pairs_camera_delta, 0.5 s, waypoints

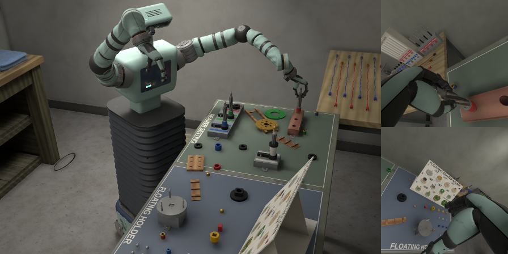R -122 -185 1539, 3 87 49, 65 36 -67, 81, tips 13 -10 103, 18 89 104, 3 90 105. L 538 -155 2138, 3 87 49, -99 8 -8, 10, tips 13 -28 104, 20 -52 105, 6 -49 104. Base. Camera 1952, -3 -87 -49

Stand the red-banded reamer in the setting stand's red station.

R: position x=+0 y=+0 z=+0 thumb thumb_x=+0 thumb_y=+0 thumb_z=+0 index index_x=+0 index_y=+0 index_z=+0 middle middle_x=+0 middle_y=+0 middle_z=+0 | L: position x=-1 y=-22 z=-12 grip=-10 thumb thumb_x=+1 thumb_y=-12 thumb_z=-4 index index_x=-2 index_y=+8 index_z=-2 middle middle_x=+0 middle_y=+5 middle_z=-2 | base forward=+0 left=+0 turn_left=+0.0
